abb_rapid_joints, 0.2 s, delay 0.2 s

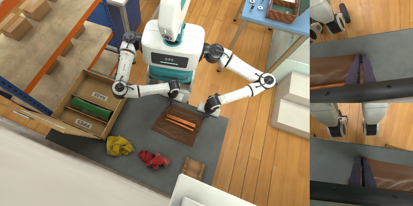R joints 84 2 -100 114 -98 82 -56, 250 51 814, -3 1 -100, 20 98 0, 5. L joints 68 72 -84 133 -104 85 -130, 308 278 814, -3 0 -100, 19 98 0, 8. Torso joints 326. Base. Camera 771 64 1983, -39 -10 -91, -20 98 -2
T_ROB_R: MoveAbsJ [83.7,1.8,-100.5,113.8,-98.4,81.9,-55.7], vmax, fine, tool0;
T_ROB_R: g_MoveTo 5.1;
T_ROB_L: MoveAbsJ [68.1,72.0,-83.9,133.0,-103.5,84.8,-129.7], vmax, fine, tool0;
T_ROB_L: g_MoveTo 8.2;
Set_torso [325.8];
Set_base [0.0,0.0,0.0];

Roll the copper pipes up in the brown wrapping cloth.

T_ROB_R: MoveAbsJ [83.4,1.2,-100.6,112.7,-98.3,81.8,-56.2], vmax, fine, tool0;
T_ROB_R: g_MoveTo 0.2;
T_ROB_L: MoveAbsJ [67.9,71.1,-84.1,133.0,-104.1,85.3,-128.8], vmax, fine, tool0;
T_ROB_L: g_MoveTo 7.4;
